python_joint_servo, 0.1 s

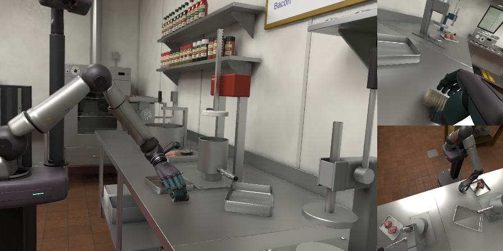R joints -81 51 21 90 -82 67 154, 167 570 910, 22 30 -93, 98 -3 22, 45, tips 15 16 124, 21 76 125, 4 76 125, -12 77 122, -27 81 109. Torso joints 687. Camera 1199 78 1293, -89 44 -11, 44 90 5
arm.servo_j([-1.409, 0.884, 0.371, 1.562, -1.438, 1.176, 2.681])
arm.gripper.move(0.045)
arm.move_thumb(0.015, 0.016, 0.124)
arm.move_index(0.021, 0.076, 0.125)
arm.move_middle(0.004, 0.076, 0.125)
arm.move_ring(-0.012, 0.077, 0.122)
arm.move_little(-0.027, 0.081, 0.109)
torso.move(0.687)

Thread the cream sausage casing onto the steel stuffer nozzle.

arm.servo_j([-1.411, 0.899, 0.365, 1.554, -1.446, 1.169, 2.689])
arm.gripper.move(0.036)
arm.move_thumb(0.015, 0.020, 0.124)
arm.move_index(0.021, 0.071, 0.125)
arm.move_middle(0.004, 0.071, 0.125)
arm.move_ring(-0.012, 0.072, 0.122)
arm.move_little(-0.027, 0.076, 0.109)
